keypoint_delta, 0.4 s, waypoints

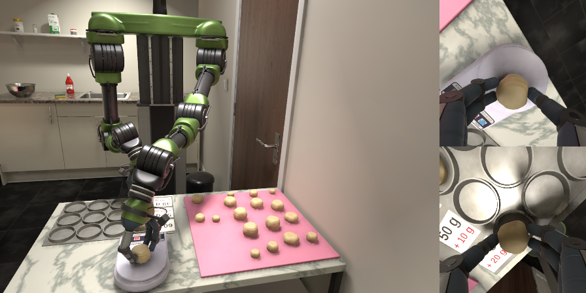R -276 515 932, 0 100 0, -84 0 54, 39, tips 0 -28 145, 12 29 146, -12 28 146. L -183 487 584, 0 100 0, -46 1 -89, 39, tips 0 28 145, 12 -28 146, -12 -29 147. Base. Camera 563, 1 32 95, 100 -4 0

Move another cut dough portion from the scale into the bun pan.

R500518502495501504503501499t500501500i500500500m500499500 L498511498502500504498500496t500499500i500500500m500501500 B500500500
